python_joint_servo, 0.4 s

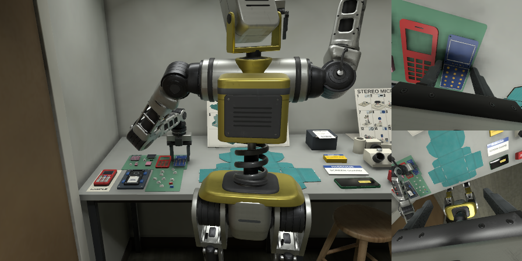R joints 152 16 -111 83 -32 100 -119, 338 -47 554, 0 0 -100, 0 -100 0, 110. L joints 21 37 -24 88 41 -94 25, 432 319 19, 0 0 -100, 13 -99 0, 62. Torso joints 471. Base. Camera -869 4 589, 94 17 -31, 17 -98 -3
right.servo_j([2.659, 0.283, -1.930, 1.452, -0.557, 1.739, -2.081])
right.gripper.move(0.110)
left.servo_j([0.363, 0.644, -0.415, 1.536, 0.721, -1.643, 0.440])
left.gripper.move(0.062)
torso.move(0.471)
base.move(0.000, 0.000, 0.000)

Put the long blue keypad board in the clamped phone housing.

left.gripper.move(0.052)
